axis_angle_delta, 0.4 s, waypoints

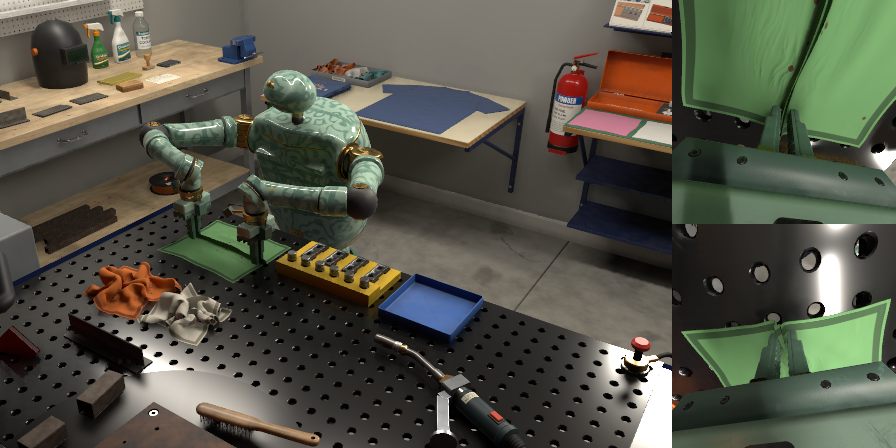R 509 -109 13, 0 0 -100, -100 -5 0, 11. L 505 140 14, 1 0 -100, -100 -4 -1, 10. Base. Camera 1751 1324 1026, -71 -52 -47, -59 80 1

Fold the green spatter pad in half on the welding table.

right position: 0.1 0.0 -0.5; rotation: 0.25 0.90 0.37 0.1; gripper: 0.6
left position: 0.1 0.0 -0.4; rotation: -0.10 1.00 0.00 0.5; gripper: 0.5
base: 0.0 0.0 0.0
